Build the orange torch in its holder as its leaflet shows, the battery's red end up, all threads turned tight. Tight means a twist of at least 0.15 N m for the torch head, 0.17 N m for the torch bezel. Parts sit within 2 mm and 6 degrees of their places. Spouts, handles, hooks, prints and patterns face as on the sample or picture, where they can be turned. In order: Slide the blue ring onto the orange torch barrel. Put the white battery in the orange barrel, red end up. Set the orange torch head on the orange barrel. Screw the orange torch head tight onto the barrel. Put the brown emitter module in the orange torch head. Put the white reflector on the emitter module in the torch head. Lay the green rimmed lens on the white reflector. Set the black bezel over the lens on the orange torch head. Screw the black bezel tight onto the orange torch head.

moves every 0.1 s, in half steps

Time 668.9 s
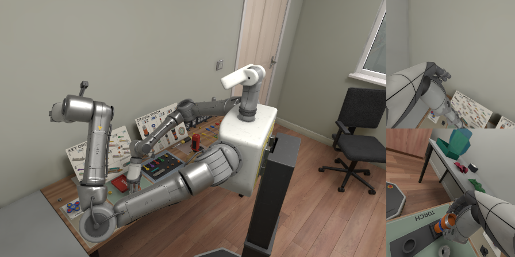C532 R437764507500600502480502402035t514526634i526577635m507577635r489544570e503674577 L396626466507562578600495495104t509510633i525388635m506387635r489387631e441666377

R505498496496576501500t501517496i499490498r500500497e548538536
R506496495497578502500t501517496r500500497e573592522
R505496496498586504500t501517496r500500497
R502496499498594504500t501517496r500500497
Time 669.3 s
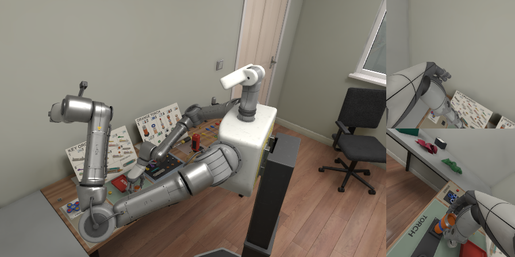C532 R437764506501600501429501429033t515526634i526576635m507576635r489544566e516689582 L395626466507562578600495495104t509510633i525388635m506387635r489387631e441666377

R500496500500606503500t501517496r500501497
R499496498500614503500t501517496r500501497
R499496498501616504500t501517496r500501497e533600393
R500496500502616503500t501517496r500501498e508574384
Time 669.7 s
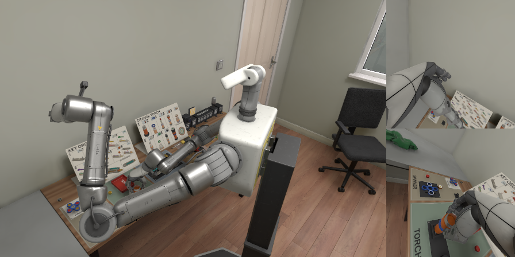C532 R437764506501600499400501501033t515526634i526576635m507576635r489545562e528714566 L396626465507562578600495495104t509510633i525388635m506387635r489387631e441666377

R501496502502618503500t501517496e485548380
R501496502502610503500t501517496r500502499
R503496500503590500500t501517496e474516396
R503496500503562500500t500510498i499495499m500495499r500500499
